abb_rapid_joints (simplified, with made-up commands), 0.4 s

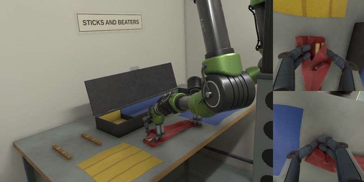R joints -29 -19 101 -39 -92 -75, 315 -170 816, 0 0 -100, -27 96 0, 3, tips 0 -11 145, 12 9 146, -12 8 146. L joints -26 -27 104 -47 -26 -127, 390 132 840, 34 0 -94, 93 -10 34, 42, tips 0 30 146, 12 -29 146, -12 -28 146. Torso joints 750. Base. Camera -289 822 1295, 72 -65 -24, -68 -73 -8
T_ROB_R: MoveAbsJ [-28.8,-19.3,101.2,-38.6,-91.9,-74.9], v10, fine, tool0;
T_ROB_R: g_MoveTo 2.7;
T_ROB_R: Set_thumb [0.0,-11.3,144.8];
T_ROB_R: Set_index [11.5,8.5,146.3];
T_ROB_R: Set_middle [-11.5,8.4,145.9];
T_ROB_L: MoveAbsJ [-26.2,-27.3,104.0,-47.1,-26.3,-126.9], v10, fine, tool0;
T_ROB_L: g_MoveTo 41.6;
T_ROB_L: Set_thumb [0.0,30.2,145.6];
T_ROB_L: Set_index [11.5,-28.6,146.3];
T_ROB_L: Set_middle [-11.5,-28.4,146.4];
Set_torso [750.1];
Set_base [0.0,0.0,0.0];

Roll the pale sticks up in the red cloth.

T_ROB_R: MoveAbsJ [-28.8,-19.3,101.0,-38.5,-91.7,-74.8], v10, fine, tool0;
T_ROB_R: g_MoveTo 4.2;
T_ROB_R: Set_thumb [0.0,-11.6,144.8];
T_ROB_R: Set_index [11.5,8.8,146.4];
T_ROB_R: Set_middle [-11.5,9.0,146.2];
T_ROB_L: MoveAbsJ [-27.3,-28.4,104.6,-48.9,-26.8,-124.6], v30, fine, tool0;
T_ROB_L: g_MoveTo 42.7;
T_ROB_L: Set_thumb [0.0,30.2,145.4];
T_ROB_L: Set_index [11.5,-28.8,146.2];
T_ROB_L: Set_middle [-11.5,-29.8,146.7];
Set_base [-0.1,0.0,0.0];
